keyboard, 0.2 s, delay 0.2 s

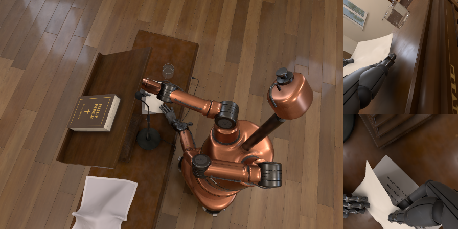R -30 1630 782, 92 39 -11, -40 92 -8, 0, tips 12 34 106, 14 44 106, 5 37 59, -8 34 53. L 104 1741 681, -21 96 21, 46 28 -84, 25, tips 47 -87 62, 23 -122 80, 2 -129 86, -15 -122 81. Camera 2467, 7 93 37, 100 -7 0

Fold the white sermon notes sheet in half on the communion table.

R> d9 r8 w2 l1 L> x15 middle 1 0 0
